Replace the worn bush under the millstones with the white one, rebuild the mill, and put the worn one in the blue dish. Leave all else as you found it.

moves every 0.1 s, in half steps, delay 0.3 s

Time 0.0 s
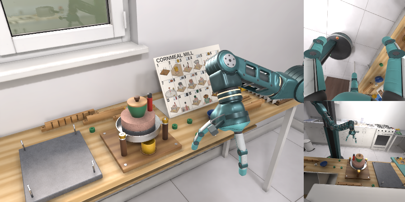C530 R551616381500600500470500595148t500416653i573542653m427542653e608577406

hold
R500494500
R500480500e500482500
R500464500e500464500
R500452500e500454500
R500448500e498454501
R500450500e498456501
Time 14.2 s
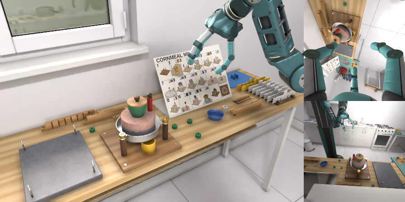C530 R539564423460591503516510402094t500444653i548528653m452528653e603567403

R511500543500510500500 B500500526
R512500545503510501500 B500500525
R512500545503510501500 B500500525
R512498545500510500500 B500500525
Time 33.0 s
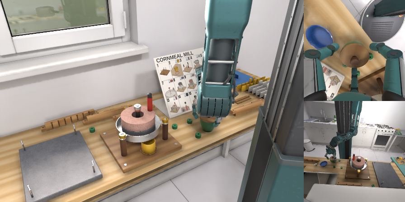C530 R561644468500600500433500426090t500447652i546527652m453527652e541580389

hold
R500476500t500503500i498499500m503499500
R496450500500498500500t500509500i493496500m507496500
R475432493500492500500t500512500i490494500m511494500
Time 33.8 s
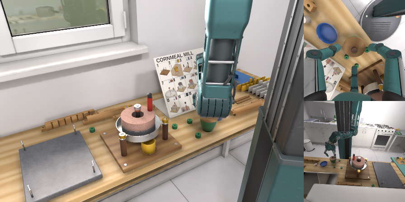C530 R559632467500600500435500424077t500455652i541524652m459524652e541580388

R417438478498488501500t500505500i491495500m509495500
R417438478498488501500t500504500i496497500m504498500
R415438479498488501500t500501500i499499500m501500500
R414440480499488503500t500506499i495497498m505497498
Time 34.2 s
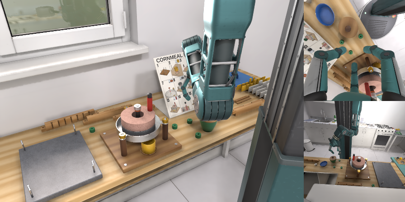C530 R543617463501600500442501418049t500469652i529517653m471517652e540580386

R411446478499488503500t500501500i498499500m502499500
R408458476498488501500t500504499i494496498m506497498
R402468473498488501500t500498501i501500501m500500501
R398478473498488501500
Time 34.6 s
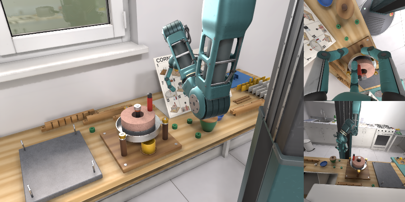C530 R523602457500600501451501413036t500475652i523513652m477513652e536580391

R396490474498488501500
R398500473498486501500t500499500
R408508476499488503500
R437520485499490503500
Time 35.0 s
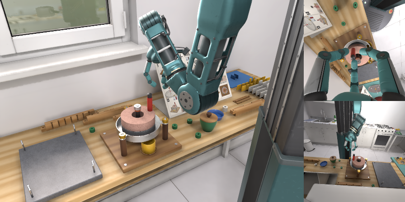C530 R505596452501600500458501409034t500474653i522513652m478513652e530579395

R469528493
R492524497500496500500
R500512500
hold
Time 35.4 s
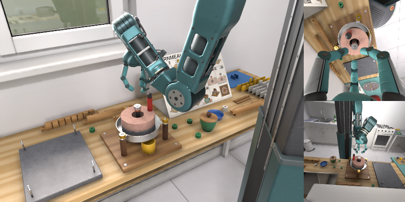C530 R486598446501600500466500406036t500474653i523513653m478513652e523577396

R500500500
hold
hold
R500522500501512502500
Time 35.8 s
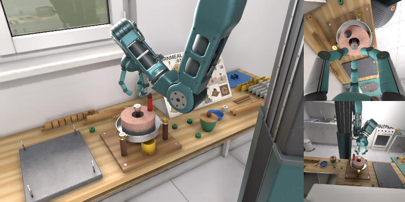C530 R485601446501600500468500405036t500473653i523513653m478513652e523578395

R500544500501522502500
R500556500500528500500
R500558500500530500500
R499550498500528500500
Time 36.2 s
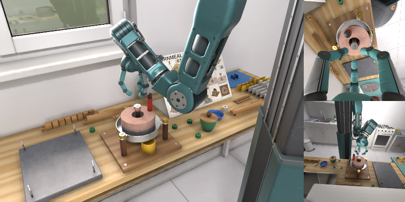C530 R485603446500600500464500407036t500473653i523513653m478513652e524578395

R500534500500522500500
R500516500500514500500
hold
R500500500
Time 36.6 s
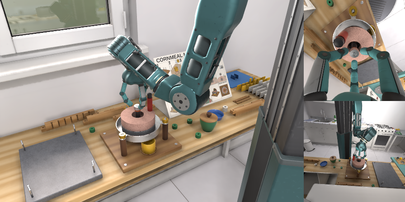C530 R485615446500600500446500416036t500473653i523513653m478513652e525578394

hold
Rt500503500i497499500m502499500
Rt500505500i496497500m504498500
Rt500505500
Rt500505500i495497500m504498500
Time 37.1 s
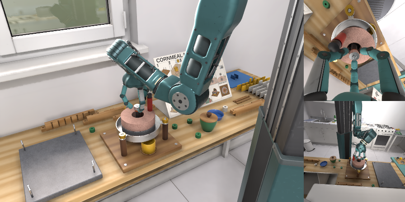C530 R485617446500600500441500420036t500474653i523513653m478513652e525578394

Rt500505500i495497500m504498500
Rt500501500m504497500
Rt500508496i490494495m510494495
Rt500523487i472484480m528484480
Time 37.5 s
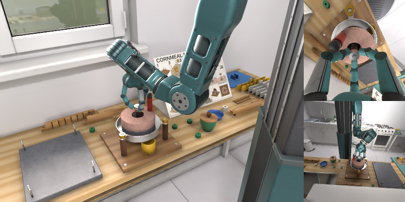C530 R485617446500600500441500419025t500480653i518510653m482511653e525578394

Rt500536476i459476462m541476462
Rt500538472i457475456m543475456
R500498500500492500500t500537473i457475457m543475458
R500498500500456500500
R500498500500416500500
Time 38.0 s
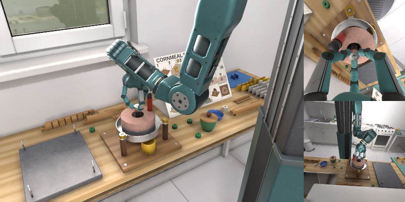C530 R485617446500600500440500420020t500482652i516509652m484509652e525578394

R499498498501398502500t500536474
R499498498501394502500
R499498498501394502500
R499498498501402502500
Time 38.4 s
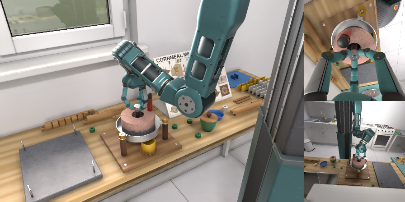C530 R485617446501600499478500403020t500482651i516509652m484509651e529579391

R500498500501440502500
R500498500501478502500
hold
hold
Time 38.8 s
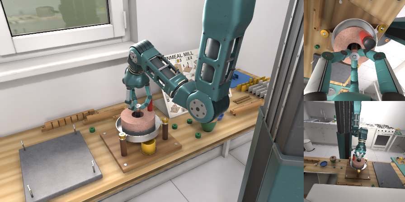C530 R485617446500600500548500412020t500482651i516509652m484509651e536580386

R500496500500500500500t500529482i465480471m535480472
R499496498500498500500t500510495i486492493m514492493
Rt500499500i500500501m500500501
R500496500500498500500t500499500i501500500m499500500
R500498500500498500500t500499499i501501499m499501499
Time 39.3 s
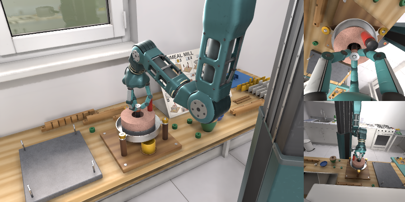C530 R485617446500600500552500415021t500482651i516509652m484509652e537580386

R500500500500504500500t500499500i501501499m499501499
R499500498500542500500t500498499m499501499
R499500498499582498500t500498500
R500500500499602498500
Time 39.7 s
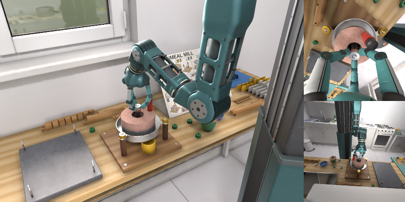C530 R485617446500600500553500415026t500479651i518511652m481511652e537580386

R498500501500604500500
R498500501500604500500t500501500i501501500
R498500501500598500500t500500501i502501500m499501501
R499500503499562498500t500499501
